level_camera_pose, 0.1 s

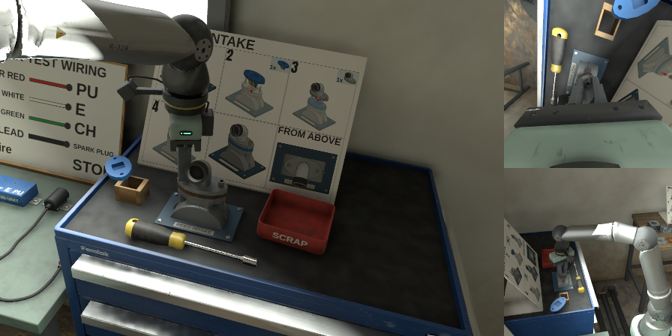R -73 423 589, 0 100 0, -15 0 99, 17. Camera 522, 6 57 82, 99 -11 0
R482606397500600500485500599017

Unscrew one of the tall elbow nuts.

R482604397500600500523500597017
